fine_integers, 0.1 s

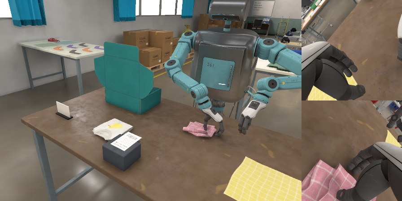R 476 116 818, 0 -6 -100, 2 100 -6, 47, tips 15 16 124, 21 78 125, 4 78 125. L 508 268 903, 0 0 -100, -98 20 0, 31, tips 16 -24 124, 21 -70 125, 4 -69 125. Base. Camera 1413 339 1395, -76 -50 -42, -56 83 3
47576,11599,81757,241,31393,-943,4673,1487,1609,12448,2135,7753,12524,401,7809,12532,50794,26784,90296,-19807,24365,17,3062,1552,-2388,12410,2108,-6959,12499,396,-6941,12516,0,0,0

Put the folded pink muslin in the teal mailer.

47596,11553,81645,263,31383,-939,4704,1501,1580,12448,2131,7824,12520,404,7816,12528,50794,26758,90293,-19807,24365,17,3069,1555,-2392,12425,2099,-6994,12518,398,-6948,12513,0,6,1
